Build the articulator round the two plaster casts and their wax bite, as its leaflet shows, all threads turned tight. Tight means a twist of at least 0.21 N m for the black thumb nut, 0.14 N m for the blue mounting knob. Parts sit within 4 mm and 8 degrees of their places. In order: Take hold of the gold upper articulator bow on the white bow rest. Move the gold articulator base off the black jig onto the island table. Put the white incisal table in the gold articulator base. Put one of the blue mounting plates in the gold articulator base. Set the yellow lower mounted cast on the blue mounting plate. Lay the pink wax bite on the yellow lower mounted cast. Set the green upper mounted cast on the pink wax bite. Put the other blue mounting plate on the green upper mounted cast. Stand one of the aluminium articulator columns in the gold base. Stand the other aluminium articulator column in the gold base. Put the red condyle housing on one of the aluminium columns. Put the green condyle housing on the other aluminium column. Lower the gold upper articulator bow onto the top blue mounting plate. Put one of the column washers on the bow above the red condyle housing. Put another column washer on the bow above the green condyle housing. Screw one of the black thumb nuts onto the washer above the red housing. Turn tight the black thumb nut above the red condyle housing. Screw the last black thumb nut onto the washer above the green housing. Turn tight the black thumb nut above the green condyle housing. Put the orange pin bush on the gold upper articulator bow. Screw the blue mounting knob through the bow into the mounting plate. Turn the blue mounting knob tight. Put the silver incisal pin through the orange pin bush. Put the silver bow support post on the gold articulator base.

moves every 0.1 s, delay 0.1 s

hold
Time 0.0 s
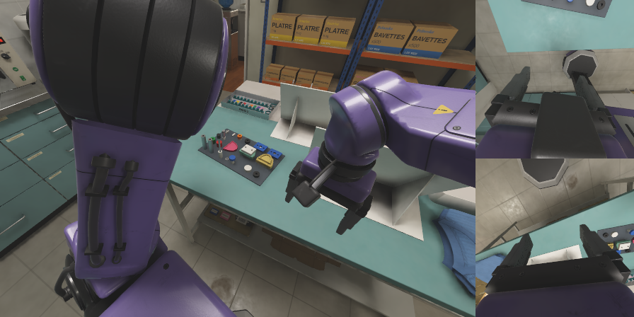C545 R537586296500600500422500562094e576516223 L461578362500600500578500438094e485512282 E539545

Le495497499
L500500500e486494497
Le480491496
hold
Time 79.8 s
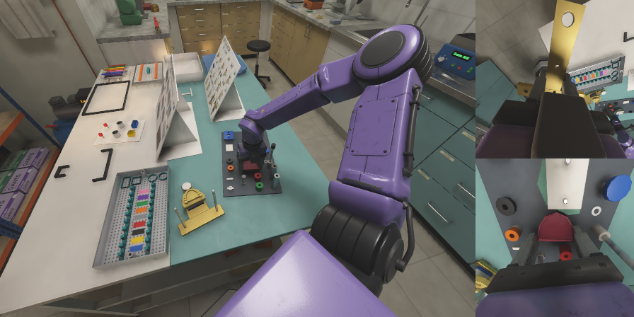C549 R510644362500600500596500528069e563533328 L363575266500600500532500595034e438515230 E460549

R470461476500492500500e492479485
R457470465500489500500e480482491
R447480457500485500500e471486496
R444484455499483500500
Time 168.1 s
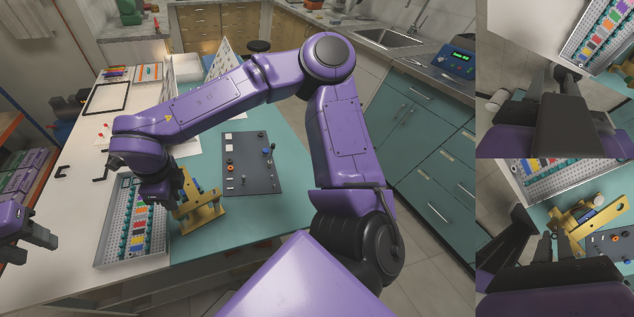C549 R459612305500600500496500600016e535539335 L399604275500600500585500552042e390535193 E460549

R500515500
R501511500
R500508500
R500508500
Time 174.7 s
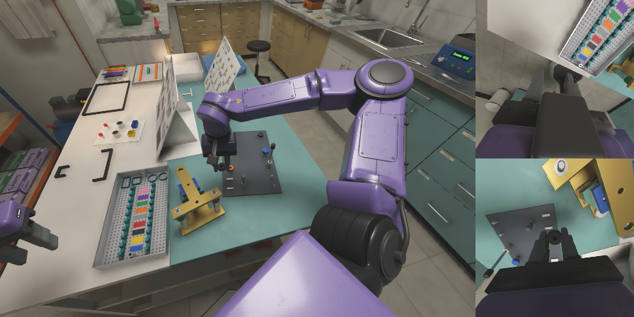C549 R485619338499600500403500475027e568547335 L399604275500600500585500552042e390535193 E460549

R493468451500467499500
R494474461500476499500
R496482473499485500500
R497488483499491500500
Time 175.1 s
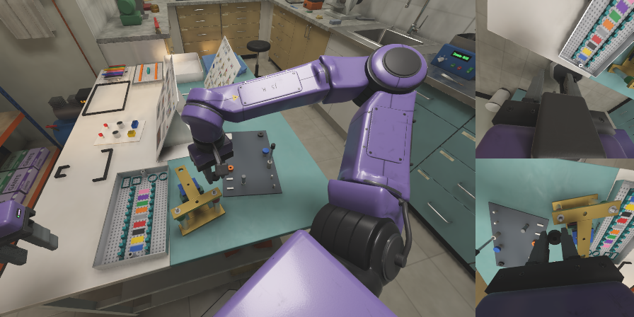C549 R483608323500600501419501442027e565541333 L399604275500600500585500552042e390535193 E460549

R499494491
hold
hold
hold
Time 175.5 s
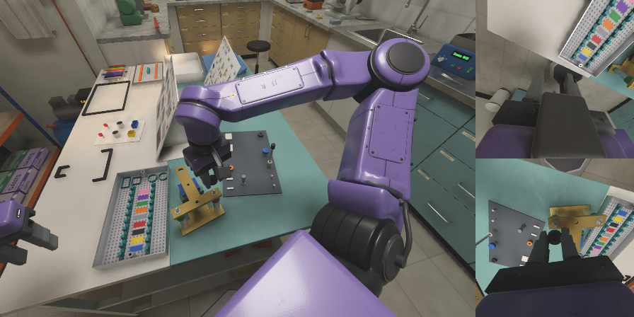C549 R482606319500600500422500437027e565540333 L399604275500600500585500552042e390535193 E460549

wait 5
R500509500
R500518499
R500525499
R500524500
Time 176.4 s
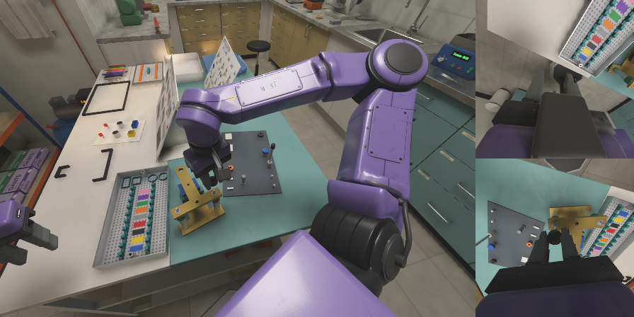C549 R482609319500600500422500437027e564541334 L399604275500600500585500552042e390535193 E460549

R500520500
R500515500
R500512500
R500510500
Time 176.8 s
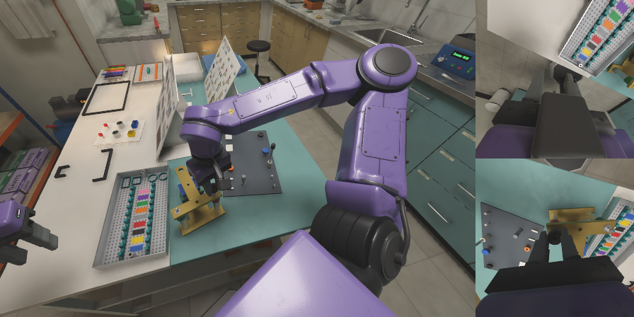C549 R482616319500600500422500437027e563543335 L399604275500600500585500552042e390535193 E460549

R500507500
hold
hold
R500501500500524500500
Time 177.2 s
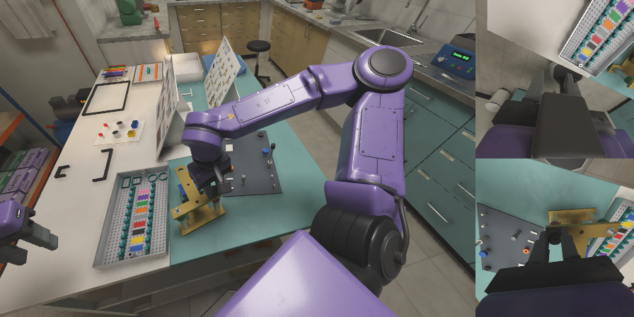C549 R482618319500600500422500437027e562544335 L399604275500600500585500552042e390535193 E460549

R500501500500548500500
R500501500500567500500
R500501500500572500500
R500501500500573500500
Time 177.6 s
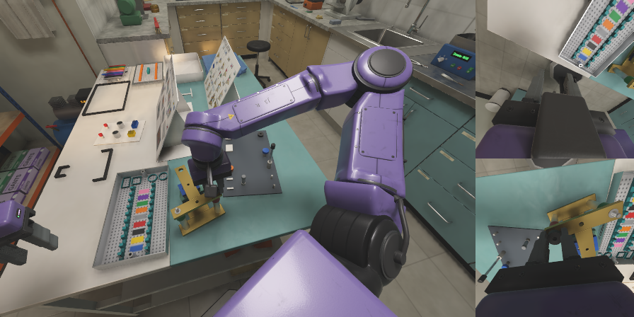C549 R482618319500600500401500485027e562544336 L399604275500600500585500552042e390535193 E460549

R500501500500573500500e500506503
R500501500500573500500
R500501500500573500500
R500501500500573500500
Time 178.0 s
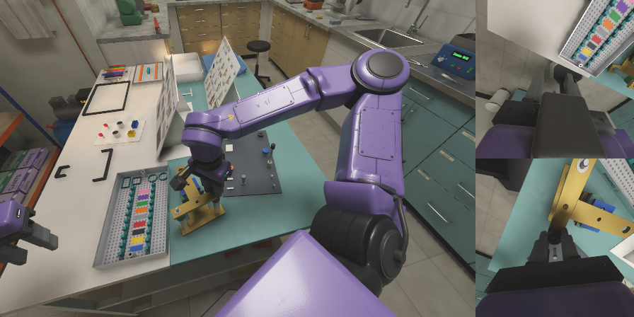C549 R482618319500600500424500565026e562546336 L399604275500600500585500552042e390535193 E460549

R500501500500574500500
R500501500500574500500
R500501500500574500500
R500501500500573500500
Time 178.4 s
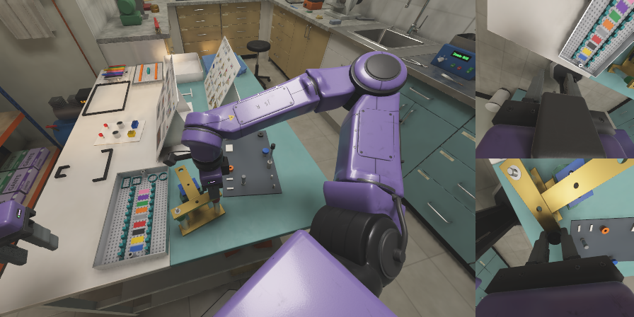C549 R482619319500600500500500600026e562547337 L399604275500600500585500552042e390535193 E460549

R500501500500573500500
R500501500500573500500
R500501500500573500500
R500500500500573500504
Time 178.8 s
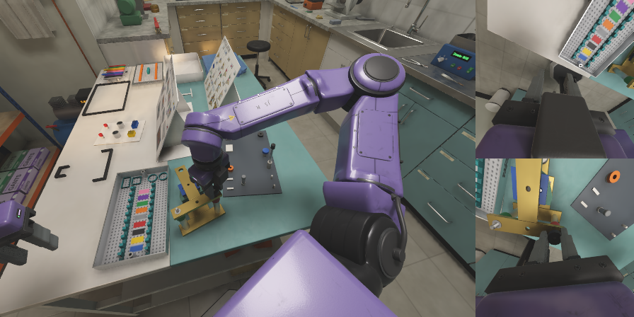C549 R482619319500600500576500565026e563548337 L399604275500600500585500552042e390535193 E460549

R500500500500573500500
R500501500500573500500
R500501500500573500500
R500500500500573500500
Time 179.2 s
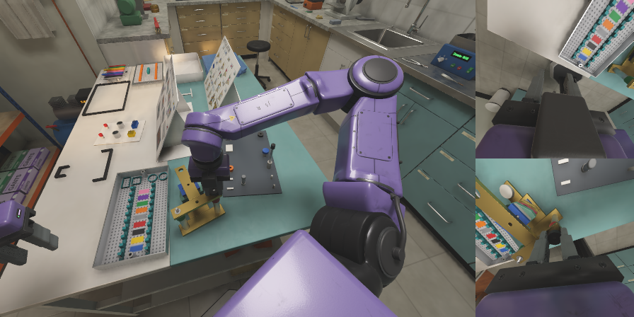C549 R482619319500600500599500485026e563549338 L399604275500600500585500552042e390535193 E460549

R500500500500573500500
R500500500500573500500
R500500500500570500500
R500500500500556500500
